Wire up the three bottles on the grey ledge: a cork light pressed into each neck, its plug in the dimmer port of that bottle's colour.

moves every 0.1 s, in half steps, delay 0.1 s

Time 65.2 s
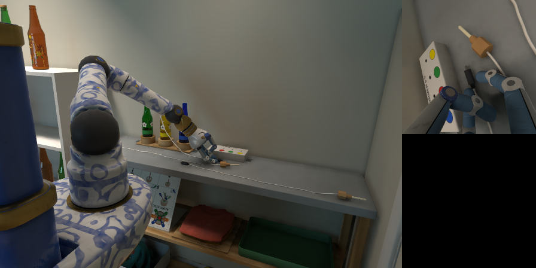C517 R521603504569572501428569499031t500528602i518511646m482511647e412517475

R499498503500508500500
Ri500499500
R500500500
hold
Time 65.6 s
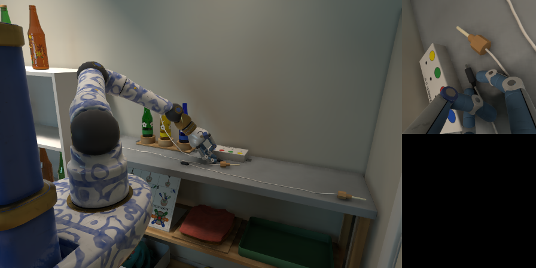C517 R521603505569572498428569502031t500528602i519511646m482511647e410522476

hold
R503502501501500497500
R504506503500502496500
R502512504
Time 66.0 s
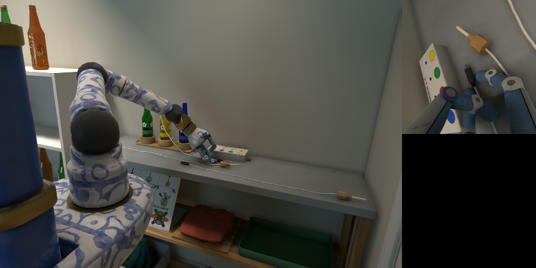C517 R521604505570572498428570503031t500528602i519510646m482511647e410522476

R500516500
R502516499i499503501
Ri499507502m498506502
Ri499513503m497510504
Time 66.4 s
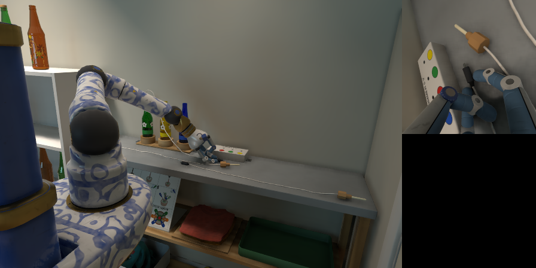C517 R521605505570571498429571503027t500528602i518505645m483506645e409525476

Ri500518504m496515505
Ri488506502m510504502
Ri477497493m521495494
Ri477497492m521495493
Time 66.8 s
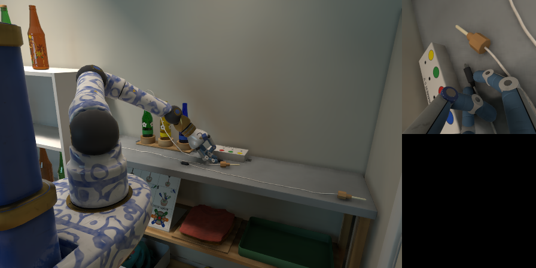C517 R521604505571571498429571503023t500528602i513506647m486506647e409525476

Ri488500495m512499496
Ri491505498m509504498
Ri492505498
Ri493505499m508504499
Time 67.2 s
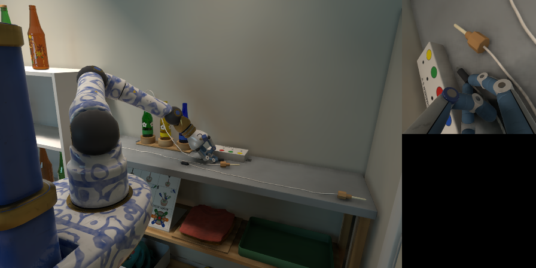C517 R521605505570571498429570503014t500528602i508503645m491503645e409525477

Rm507504499
Ri494505499
Ri495505499m506504499
hold
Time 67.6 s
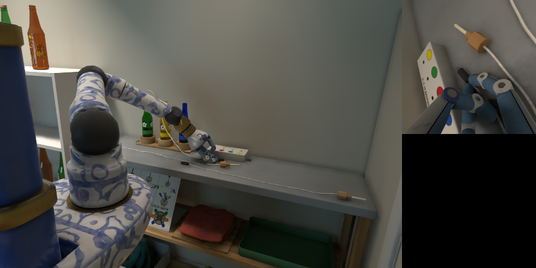C517 R521605505570571498429571503015t500528602i508503645m491503646e409525477

hold
hold
Ri489495493m509497494
Ri484493488m516494488
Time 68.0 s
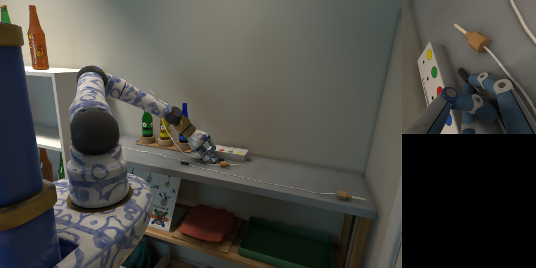C517 R521605505571571498429571503015t500528602i508503645m491503646e409525477

hold
Ri485497490m515497490
Rm514499492
Ri486499492m514500493
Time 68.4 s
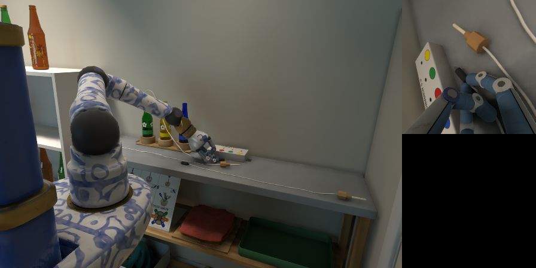C517 R521606505570571497429570503014t500528602i508499643m492499643e410525477

hold
hold
hold
R498488501
R496476502504502500500
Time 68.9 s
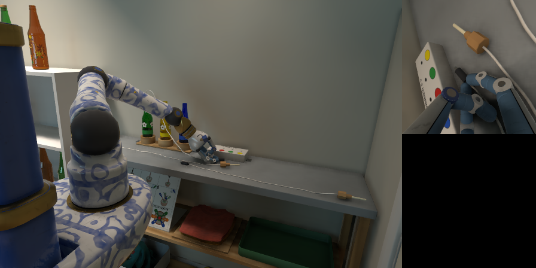C517 R521606505570571497429570503014t500528602i508499643m492499643e410525477

R497466504515508503500
R499462507528516506500e505460488
R505466509536520508500e514456488
R507472510542524512500e525450487
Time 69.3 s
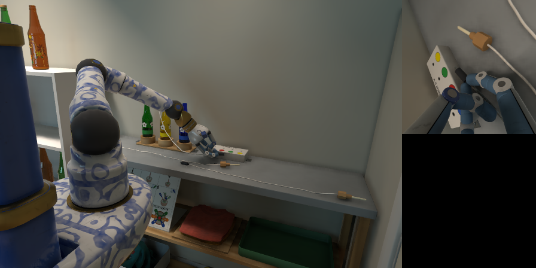C517 R521599506568573502428567518014t500528602i508499643m492499643e410519475

R511476508543526513500
R511478508541526514500
R512480510540526515500
R514482509538528516500
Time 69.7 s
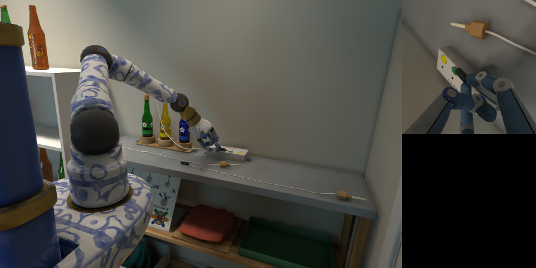C517 R523594508563577513429549550014t500528602i508499643m492499643e416509472

R515482508539528518500
R516482509540530520500
R518484509537530519500
R516484509537528519500
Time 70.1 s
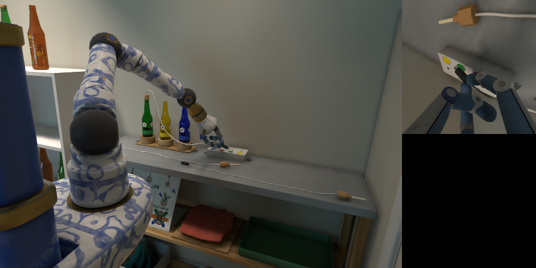C517 R526590511557579523438523575014t500528602i508499643m492499643e425499468

R518484509538530521500e546468480
R520484508536530522500
R516486509536530522500
R518486509536530522500
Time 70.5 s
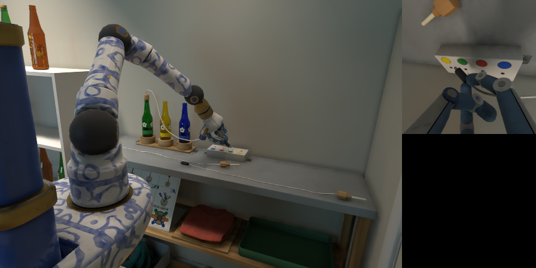C517 R530587513551580532455493589014t500528602i508499643m492499643e434493465

R519486506535528522500
R520488508535528524500
R517488507535528524500
R516488505534528525500e530492489
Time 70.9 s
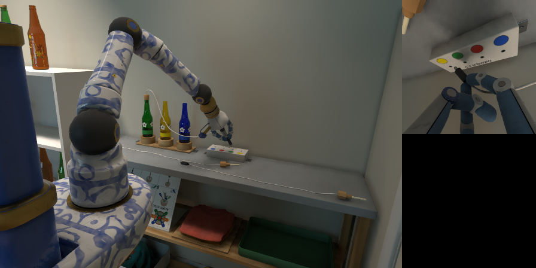C517 R534585514546578542479463591014t500528602i508499643m492499643e443489460

R514490506535526527500e528496492
R514492506536526529500
R515492503534526530500
R513494502532524531500
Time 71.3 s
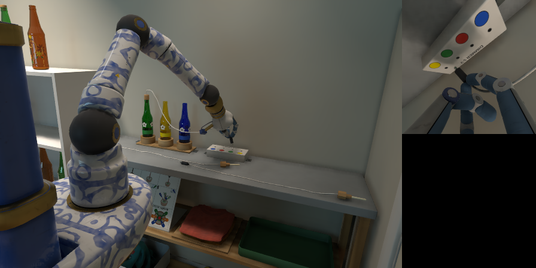C517 R536583516540575553506440580014t500528602i508499643m492499643e450487458

R511496503529520530500
R514500504526518527500
R511508503517512518500
R507516501506506508500
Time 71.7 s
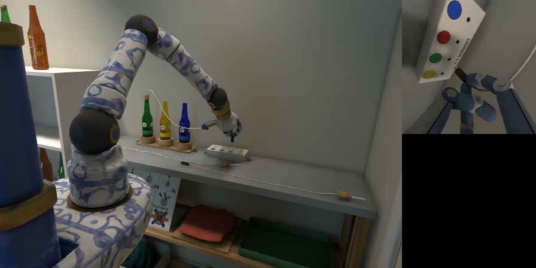C517 R539582517534571562530429564014t500528602i508499643m492499643e456487456

R503512501
R500504500501500502500
hold
hold
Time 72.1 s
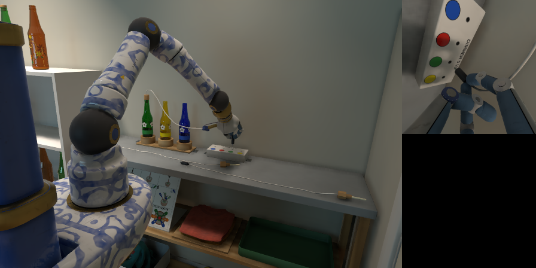C517 R539584517533570563533429562014t500528602i508499643m492499643e458489457

hold
R499504498502500499500
R498508496
R496510497502500499500
R496508497502502499500
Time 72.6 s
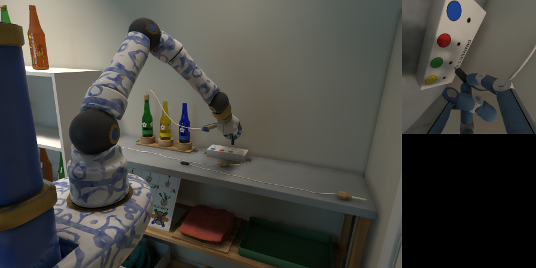C517 R539585517533570563533428561014t500528602i508499643m492499643e458489458

R498508496504502498500
R498508496
R499508498
R503508501
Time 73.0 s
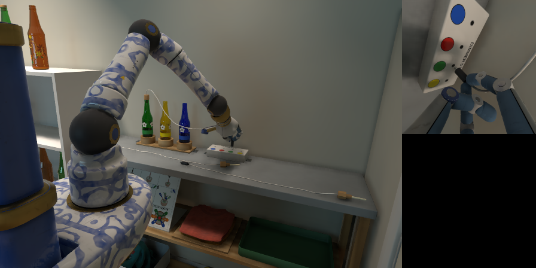C517 R539587516535568564533427560014t500528602i508499643m492499643e458490459

R504506503
R504506503
R503506501
R502506499
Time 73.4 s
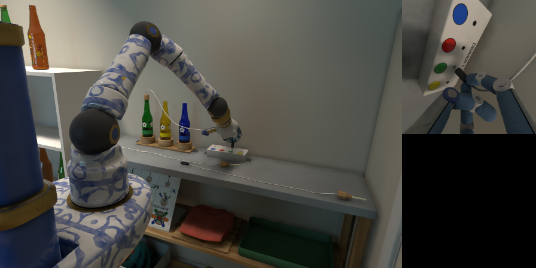C517 R539588517535568564533427560014t500528602i508499643m492499643e459492460

R498506496
R496508497
R496510497
R498512496
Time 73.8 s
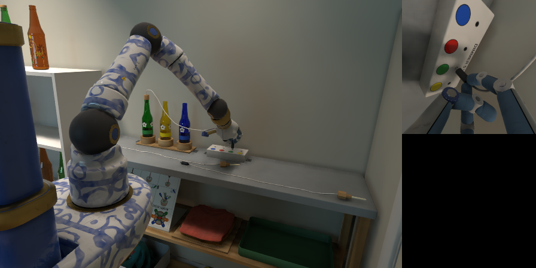C517 R539589516535568565533427559014t500528602i508500643m492500643e459492460

R498514496
R499516498
R499516498
R500518496
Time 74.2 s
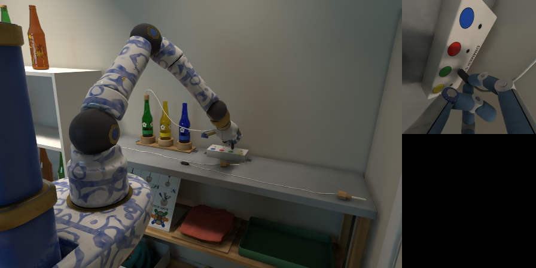C517 R539591516535568565533426559014t500528602i509503644m492503644e459493461

R500520496
R499522498
R499524498
R499522498
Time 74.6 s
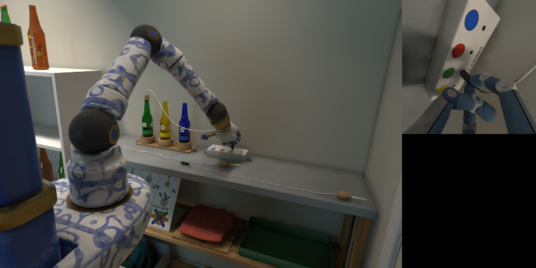C517 R538592515535567565533426559016t500528602i509505644m492506644e459494462

R498522496
R499524498
R499524498
R502500504498500501500
